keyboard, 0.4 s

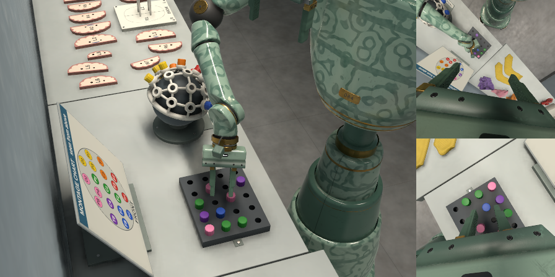R 58 1053 912, -3 88 -47, -100 -3 2, 37. L 150 547 911, 0 100 0, 74 0 -67, 110. Base. Camera 1959, 1 69 73, 100 -2 0

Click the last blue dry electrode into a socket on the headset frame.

R> a1 f27 s10 k1 e1 l1
